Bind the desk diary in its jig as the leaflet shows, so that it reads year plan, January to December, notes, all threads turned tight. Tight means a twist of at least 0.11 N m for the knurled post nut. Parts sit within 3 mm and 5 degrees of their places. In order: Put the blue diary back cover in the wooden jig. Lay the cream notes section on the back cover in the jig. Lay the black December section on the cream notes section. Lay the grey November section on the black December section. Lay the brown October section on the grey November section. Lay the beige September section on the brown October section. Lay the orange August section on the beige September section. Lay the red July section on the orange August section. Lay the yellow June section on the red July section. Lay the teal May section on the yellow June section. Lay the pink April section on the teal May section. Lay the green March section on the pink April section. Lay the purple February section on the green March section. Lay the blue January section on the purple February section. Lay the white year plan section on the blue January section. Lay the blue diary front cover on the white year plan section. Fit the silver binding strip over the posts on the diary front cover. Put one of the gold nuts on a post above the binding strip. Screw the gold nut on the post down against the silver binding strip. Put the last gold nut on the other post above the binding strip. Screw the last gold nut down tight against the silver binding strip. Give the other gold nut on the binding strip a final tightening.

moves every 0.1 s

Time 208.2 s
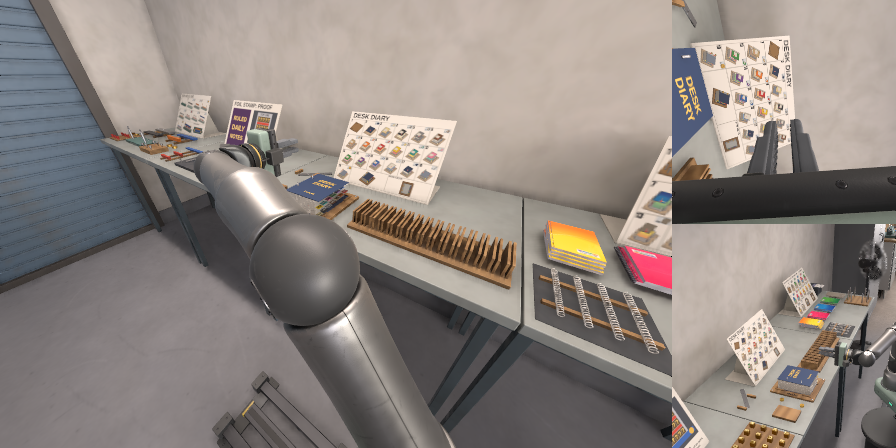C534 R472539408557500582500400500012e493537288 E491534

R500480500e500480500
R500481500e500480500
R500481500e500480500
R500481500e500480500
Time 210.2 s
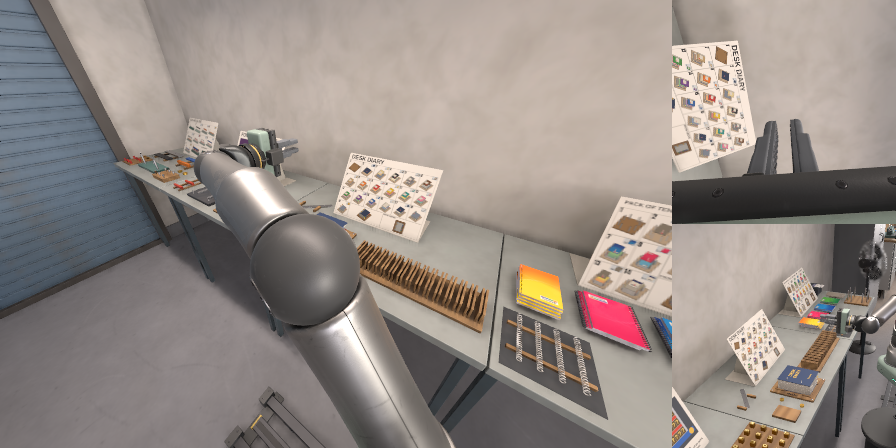C534 R472540408557500582500400500012e493537288 E491534

R500480500e500480500
R500480500e500480500
R500481500e500480500
R500481500e500480500
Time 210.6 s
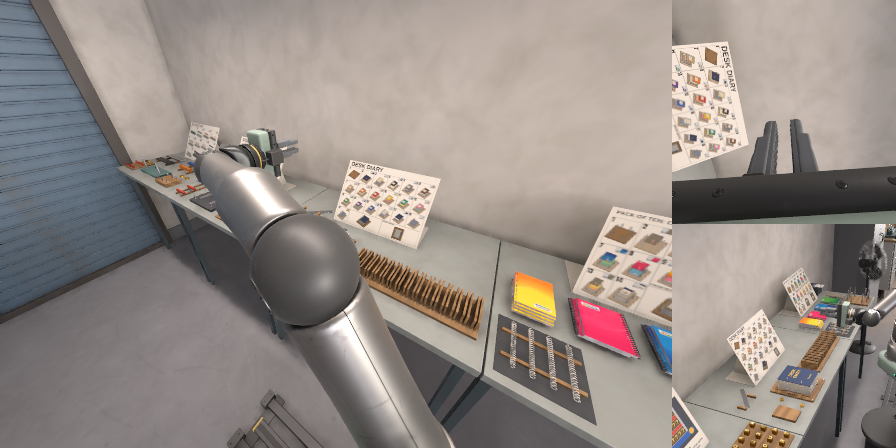C534 R472540408557500582500400500012e493537288 E491534

R500482500e499480500
R500485500e499480500
R500489500e499484500
R500492500e500491500
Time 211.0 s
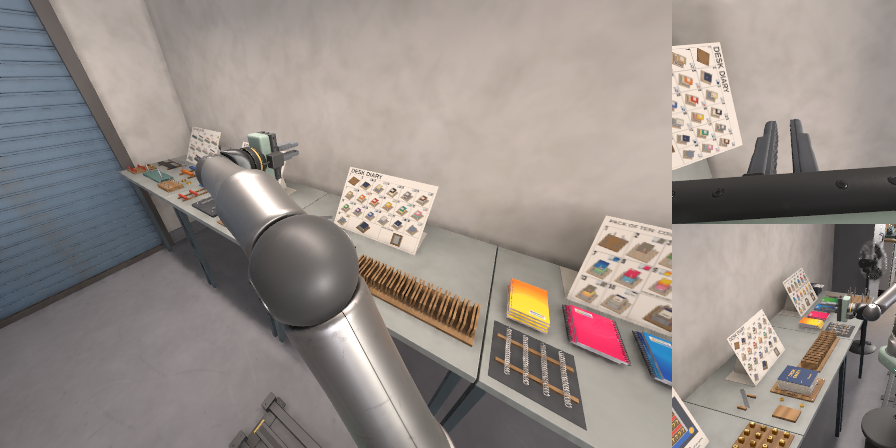C534 R472542408557500582500400500012e492537287 E491534

R500495500e500496501
hold
R500499500
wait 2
B500501500
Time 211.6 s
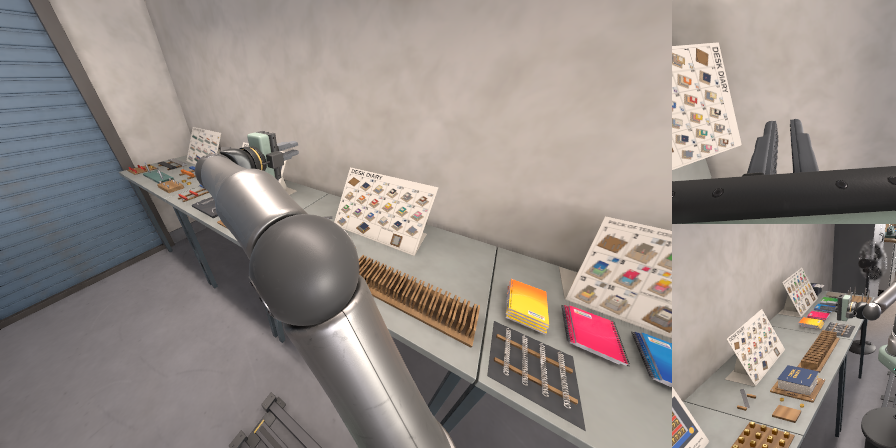C534 R472541408557500582500400500012e493536288 E491534

B503504500
B510510500
B516517500
B521523501
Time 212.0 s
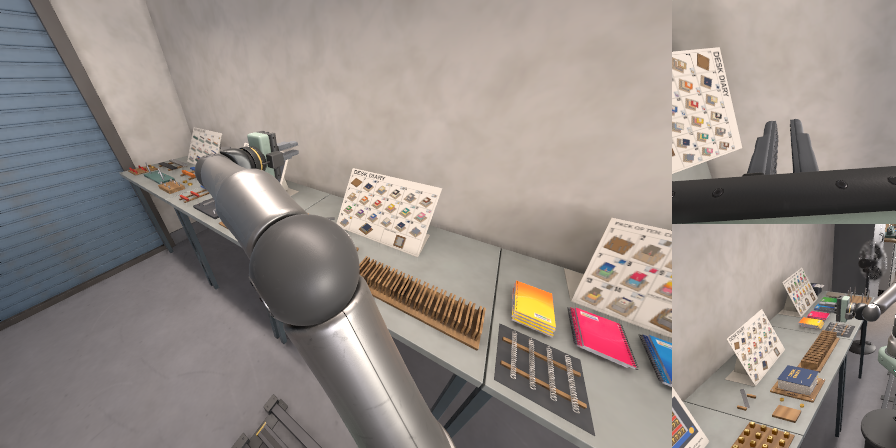C534 R472541408557500582500400500012e492536287 E491534

B526528501
B532533501
B536537501
B539541501
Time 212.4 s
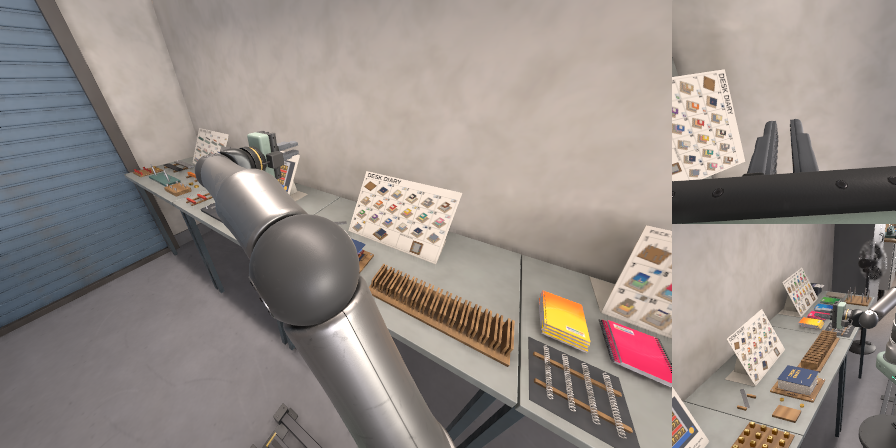C534 R472541408557500582500400500012e492536287 E491534

B542544500
B545547501
B546549501
B547550501
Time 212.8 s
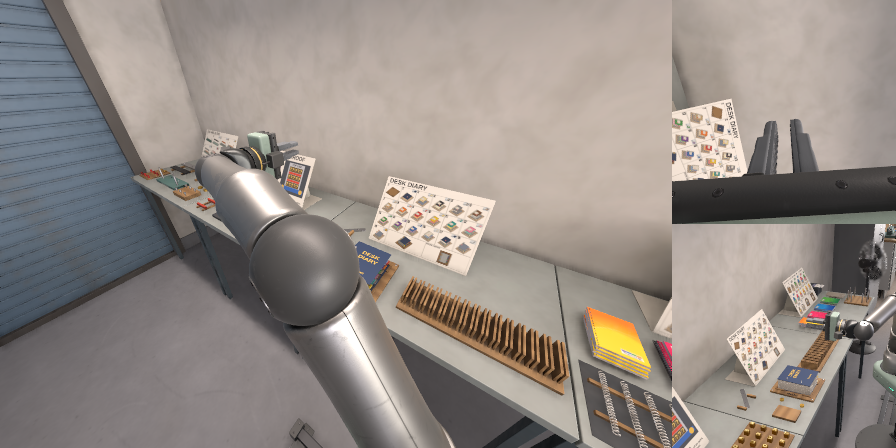C534 R472541408557500582500400500012e493536288 E491534

B548550501
B548549501
B546548501
B544546501
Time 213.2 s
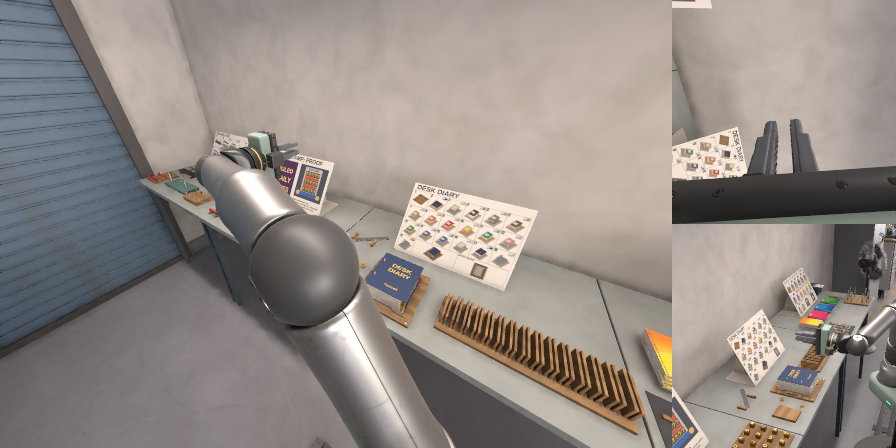C534 R472541408557500582500400500012e492536287 E491534

B541542501
B537539501
B533535501
B530530501
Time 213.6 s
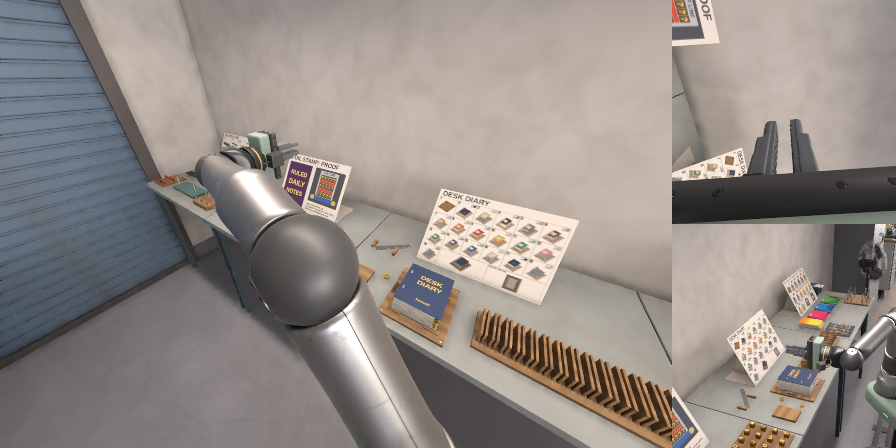C534 R472541408557500582500400500012e493536288 E491534

B525525500
B518520500
B513513500
B506506500
